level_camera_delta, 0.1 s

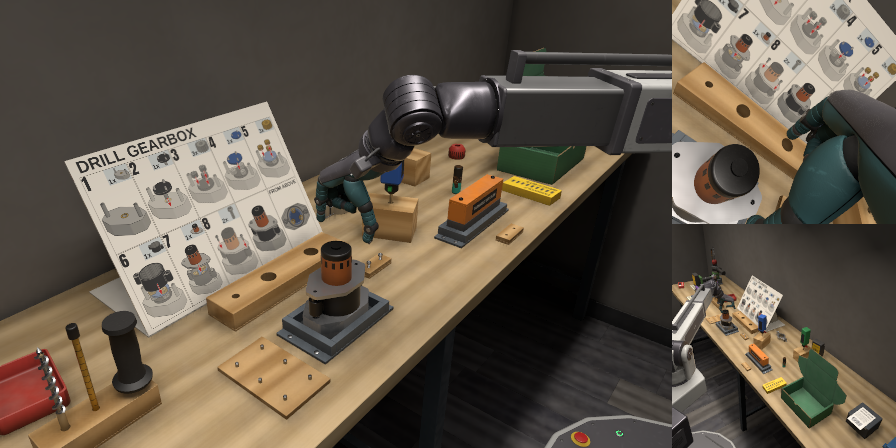R 8 407 748, 3 100 2, -74 1 67, 52, tips 15 0 122, 15 96 121, 6 36 87, -9 32 78, -18 33 70. Base. Camera 575, 0 48 88, 100 1 0

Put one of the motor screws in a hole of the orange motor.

R517521538505499495487t500511500i500494501m501500500r500500499l500500501 B500500500
